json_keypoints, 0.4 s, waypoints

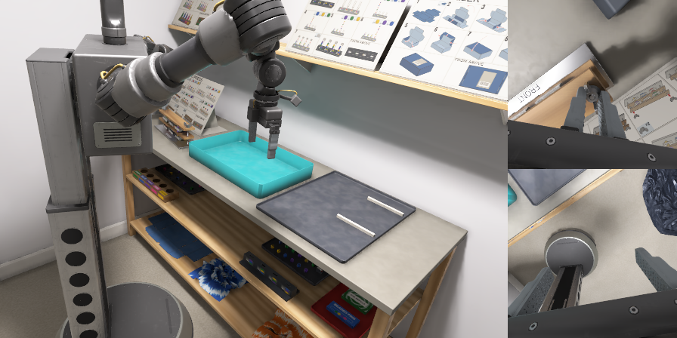R 422 -260 348, 0 0 -100, 13 -99 0, 110. L 257 836 123, 0 0 -100, 53 85 0, 17. Base. Camera 84 -1129 733, 31 84 -44, 95 -31 9
{"right": {"points": [421.3, -260.0, 467.6, 413.2, -195.5, 347.6, 430.2, -324.4, 347.6]}, "left": {"points": [256.7, 836.0, 243.1, 266.7, 851.4, 123.1, 247.1, 820.2, 123.1]}, "base": [0.0, 0.0, 0.000]}

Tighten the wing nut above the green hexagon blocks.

{"right": {"points": [421.2, -259.9, 467.7, 413.1, -195.4, 347.7, 430.1, -324.3, 347.7]}, "left": {"points": [256.4, 836.5, 242.7, 271.1, 857.7, 122.7, 242.0, 814.8, 122.7]}}
